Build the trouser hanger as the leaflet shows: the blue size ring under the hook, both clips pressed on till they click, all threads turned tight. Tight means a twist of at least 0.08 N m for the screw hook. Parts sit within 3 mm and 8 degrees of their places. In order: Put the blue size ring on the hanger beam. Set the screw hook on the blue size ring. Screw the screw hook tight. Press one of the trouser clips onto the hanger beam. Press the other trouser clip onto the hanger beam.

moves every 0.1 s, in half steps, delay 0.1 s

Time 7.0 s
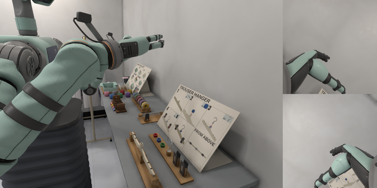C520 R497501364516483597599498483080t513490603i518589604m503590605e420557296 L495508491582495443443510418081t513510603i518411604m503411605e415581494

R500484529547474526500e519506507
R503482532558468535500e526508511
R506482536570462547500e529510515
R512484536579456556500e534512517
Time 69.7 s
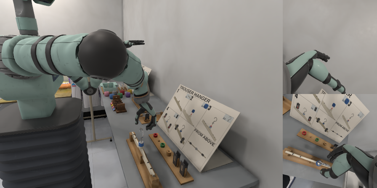C520 R501586393463593502593537497036t513515604i518564605m503564605e478508326 L495508492582495443443510418081t513510603i518411604m503411605e415580494

R562492463502480470500
R577498457505478465500
R579508456503478468500
R575520458502480472500
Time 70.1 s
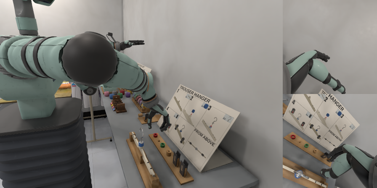C520 R516586384484599499598516513035t512515604i518564605m503564605e474510319 L495508492582495443443510418081t513510603i518411604m503411605e415580494

R568536462503484482500
R565550465503488489500
R561554468502488491500
R558556469502488493500
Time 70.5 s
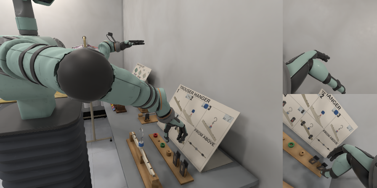C520 R532595376495600499597505524035t512515604i518564605m503564605e472516317 L495508492582495443443510418081t513510603i518411604m503411605e415580494

R547556474502492493500e512530521
R532552480501494496500e510532520
R516540491e509532518
R504532499501500498500
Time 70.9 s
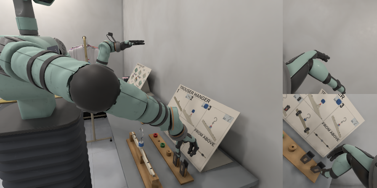C520 R542607371498600500595502531035t512515604i518564605m503564605e474523320 L495508492582495443443510418081t513510603i518411604m503411605e415580494

R498516501
hold
hold
hold
R498514501t500502500i500498500
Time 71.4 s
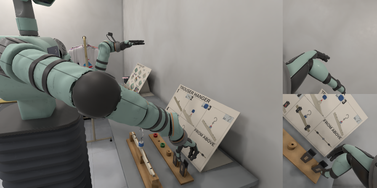C520 R542611370499600500595501531035t512515604i518564605m503564605e474526321 L495508492582495443443510418081t513510603i518411604m503411605e416581494

R498530501499498498500t501510499i500493499m501497499
R498532501t500502500i500498500m501499500
R498526501t501511498i500493498m500495499
R498512501t500497501i500502501m500499501
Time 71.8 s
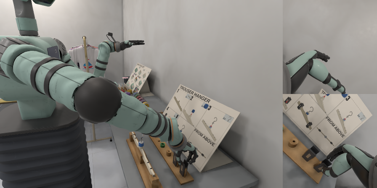C520 R542617370500600500595500532027t513521604i518559605m504562605e475530323 L495508492582495443443510418081t513510603i518411604m503411605e416581494

Ri500502501
hold
R496496501i500501500
Rt500503500i500496500m500497500
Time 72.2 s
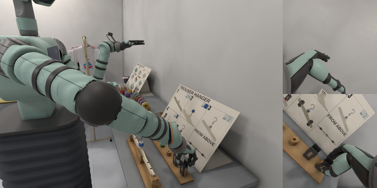C520 R542619370500600500595500532029t513519604i518560606m504561606e475532323 L495508492582495443443510418081t513510603i518411604m503411605e416581494

Rt500505500i500493500m500494500
Rt500505500
Rt500505500i500493500m500494500
Rt500504500i500493500m500494500
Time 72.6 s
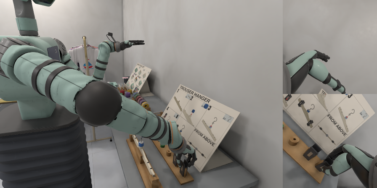C520 R542619370500600500595500532020t513522605i518555606m504556606e475532323 L495508492582495443443510418081t513510603i518411604m503411605e416581494

Rt500504500i500493500m500494500
Rt500500499i500498499m500494499
Rt500504499i500495498m500499499
Rt501510497i500492497m500498498
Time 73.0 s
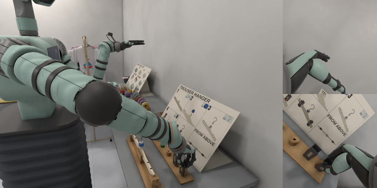C520 R542618370500600500595500532014t513524605i518551606m504551606e475532323 L495508492582495443443510418081t513510603i518411604m503411605e416581494

Rt501516495i499489496m500496498
Rt501517495i499488496
Rt501516495m500495498
hold
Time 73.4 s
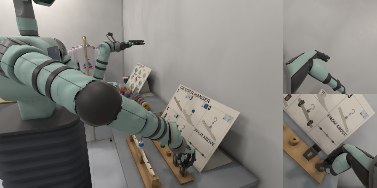C520 R542619370500600500595500532012t513526604i518550606m503551605e475532323 L495508492582495443443510418081t513510603i518411604m503411605e416581494

hold
R496480501t501515495
R496464501
R496450501
R494440500
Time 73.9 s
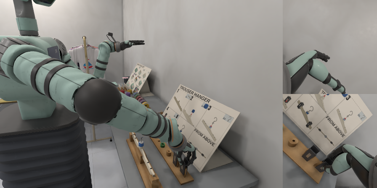C520 R542615370500600500595500532012t513526604i518550606m503551605e474530322 L495508492582495443443510418081t513510603i518411604m503411605e416581494

R471444500
R446454499
R420466496499500502500e471468458
R402476493
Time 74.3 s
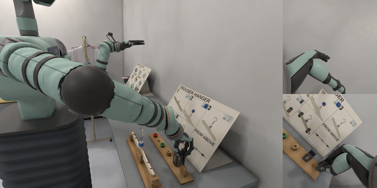C520 R537604370500600500595500532012t513526604i518550606m503551605e471522316 L495508492582495443443510418081t513510603i518411604m503411605e416581494

R400488493
R407496495501502502500
R420504498
R437508497
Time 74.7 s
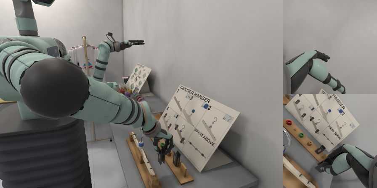C520 R516601368500600500595500531012t513526604i518550606m503551605e463518306 L495508492582495443443510418081t513510603i518411604m503411605e416581494

R462512498
R486514502501498502500
R496508501
hold
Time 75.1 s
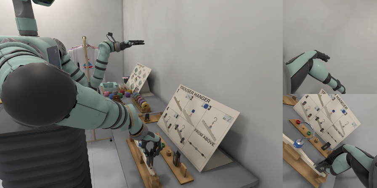C520 R508604368499600500595501531012t513526604i518550606m503551605e460520304 L495508492582495443443510418081t513510603i518411604m503411605e416581494

hold
hold
R494498502505502496500t502520493i499485494m500494498
R494500502509504493500t503521492i499484493m500493497
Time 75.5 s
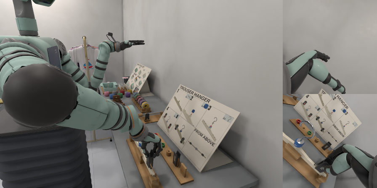C520 R508604368499600501595501531012t513526604i518550606m503551605e460520304 L495508492582495443443510418081t513510603i518411604m503411605e416581494

R496502501
R496504501
R496508501502500499500
R499510502
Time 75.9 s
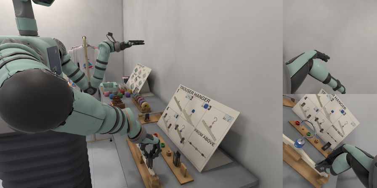C520 R507606368502600504596497530011t513526604i518549606m503550605e459522303 L495508492582495443443510418081t513510603i518411604m503411605e416581494

R499514502
R496518501
R496520501
R498522501
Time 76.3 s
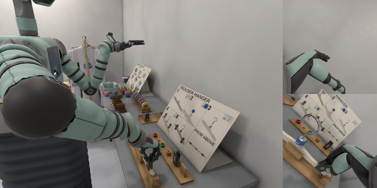C520 R507610368502600505596497530011t513526604i518549606m503550605e459525303 L495508492582495443443510418081t513510603i518411604m503411605e416581494

R498522501
R498520501e507512509
R496516501
R498514501
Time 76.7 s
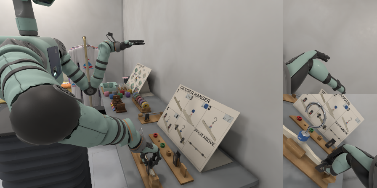C520 R507615368502600505595497530011t513526604i518549606m503550605e460528304 L495508492582495443443510418081t513510603i518411604m503411605e416581494

R497514503
R496514501
R496518501
R496520501
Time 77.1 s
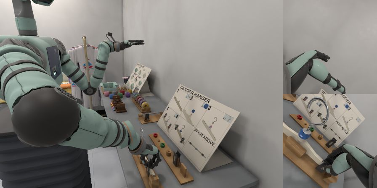C520 R507617368502600505595496530011t513526604i518549605m503550605e460530305 L494507492582495443443510418081t513510603i518411604m503411605e416581494

hold
hold
R496508501
R496500501
R496496501
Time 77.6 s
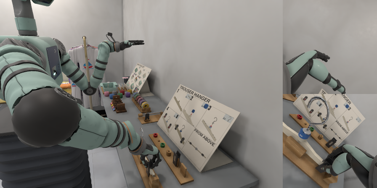C520 R508617368502600505596497529011t512525604i518549605m503550604e460530305 L495508492582495443443510418081t513510603i518411604m503411605e416581494

R496492501
R494490502
R494490502
hold
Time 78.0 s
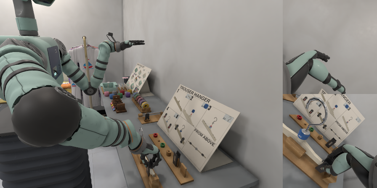C520 R507616368502600505596497529011t513525604i518549605m503550605e460529305 L495508492582495443443510418081t513510603i518411604m503411605e416581494

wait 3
R496498501
hold
R497498503
hold
hold
Rt501517495i499488496m501495498
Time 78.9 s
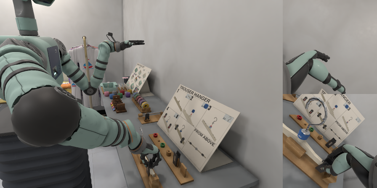C520 R507616368502600505596497529011t513525604i518549605m503550605e460529305 L495508491582495443443510418081t513510603i518411604m503411605e416581494

Rt500506499i500496499m500498500
Rt500499500i500501500m500501500
Rt500499500
Rt500498499i500502499m500502499
Rt501498500m500502500
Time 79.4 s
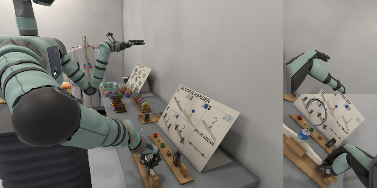C520 R507616368502600505596497529015t512523604i518551606m503552605e460529305 L495508492582495443443510418081t513510603i518411604m503411605e416581494

Rt501495500i500507500m500506500
Rt500491500i500512500m500511500
Rt500494500
hold
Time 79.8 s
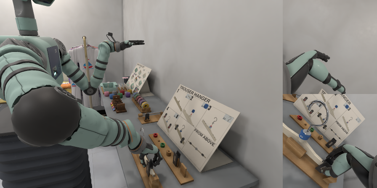C520 R507616369502600505596497530030t513517604i518560605m503560605e460529305 L495508492582495443443510418081t513510603i518411604m503411605e416581494

hold
hold
hold
hold
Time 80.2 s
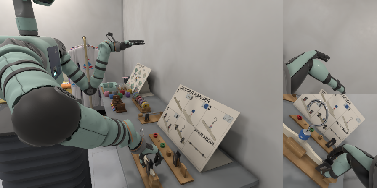C520 R507616369502600505596497530036t513515604i518564605m503563605e460529305 L495508492582495443443510418081t513510603i518411604m503411605e416581494

hold
hold
R498494501
R496476501
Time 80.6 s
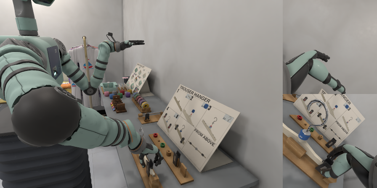C520 R507616369502600505596497529036t513515604i518564605m503563605e460529305 L495508492582495443443510418081t513510603i518411604m503411605e416581494

R501456502499500498500
R517446510500498492500
R535446519501498483500
R556454530503498474500e515506515
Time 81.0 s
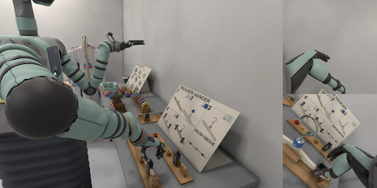C520 R510607370506600505595493530036t513515604i518564605m503563605e459525304 L495508492582495443443510418081t513510603i518411604m503411605e416581494

R571470538502498472500e524520526
R578492540498500494500e545512547
R579510542492500517500e564496571
R572520542491500526500
